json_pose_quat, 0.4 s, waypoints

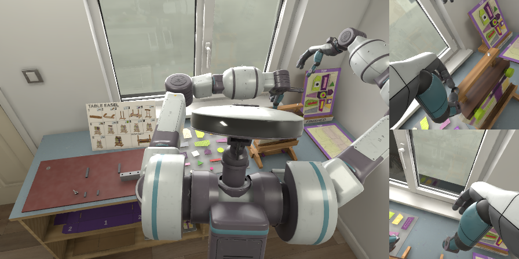R 848 -463 535, -5 33 -94, 99 16 0, 76, tips 21 10 153, 30 106 155, 6 106 154. L 713 -304 381, 2 -5 -100, -99 17 -3, 4, tips 24 -40 133, 27 -74 135, 9 -54 86. Base. Camera -313 112 1112, 75 0 -67, 2 -100 2
{"right": {"position": [0.848, -0.463, 0.535], "rotation": [0.131, -0.640, -0.749, -0.111], "gripper": 0.076, "thumb": [0.021, 0.010, 0.153], "index": [0.030, 0.106, 0.155], "middle": [0.006, 0.106, 0.154]}, "left": {"position": [0.713, -0.304, 0.381], "rotation": [0.006, 0.645, -0.763, 0.027], "gripper": 0.004, "thumb": [0.024, -0.040, 0.133], "index": [0.027, -0.074, 0.135], "middle": [0.009, -0.054, 0.086]}, "base": [0.000, 0.000, 0.000]}

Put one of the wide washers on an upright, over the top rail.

{"right": {"index": [0.030, 0.107, 0.155]}, "left": {"position": [0.712, -0.304, 0.378], "gripper": 0.001, "thumb": [0.024, -0.042, 0.132], "index": [0.027, -0.072, 0.134]}}
